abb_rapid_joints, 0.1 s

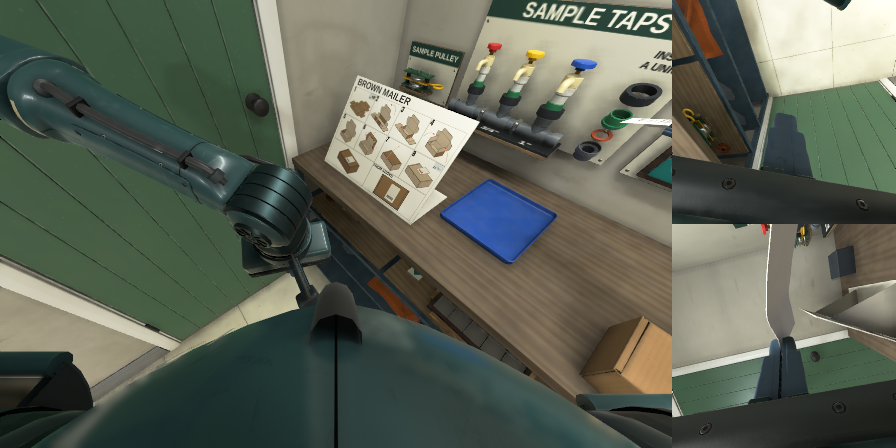R joints 82 112 -85 99 2 39 -2, 427 -513 1148, 89 45 -6, -5 -3 -100, 0. L joints 111 23 -108 136 86 -77 125, 298 71 958, 22 5 -97, -24 97 0, 0. Torso joints 387. Base. Head 0 50. Camera 104 0 1310, 65 0 -76, 0 -100 0
T_ROB_R: MoveAbsJ [81.6,111.7,-85.3,99.5,1.7,39.0,-2.0], vmax, fine, tool0;
T_ROB_R: g_MoveTo 0.1;
T_ROB_L: MoveAbsJ [110.9,23.4,-107.8,136.2,85.8,-77.4,125.4], vmax, fine, tool0;
T_ROB_L: g_MoveTo 0.0;
Set_torso [386.5];
Set_base [0.0,0.0,0.0];
Set_head [0.0,49.9];

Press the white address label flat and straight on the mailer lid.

T_ROB_R: MoveAbsJ [81.4,111.3,-85.2,99.3,1.5,38.8,-1.9], vmax, fine, tool0;
T_ROB_R: g_MoveTo 0.0;
T_ROB_L: MoveAbsJ [110.8,23.6,-107.9,135.9,85.8,-77.2,124.9], vmax, fine, tool0;
Set_base [-13.7,-0.7,-1.0];
